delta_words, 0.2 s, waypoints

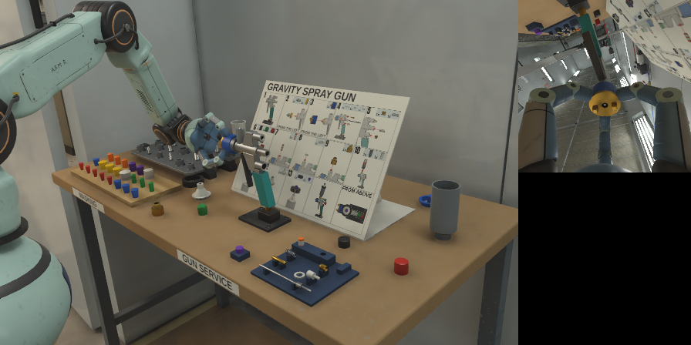R -86 323 1054, 68 0 -74, 48 -76 44, 35, tips 0 -25 132, 22 13 132, -22 13 132. Base. Camera 1268, -2 35 94, 100 7 0

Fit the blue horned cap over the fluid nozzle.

R left 1 up 1 away 1 tipnear 20 tipleft 22 close 15t500510495i488493493m511493493 B500500500
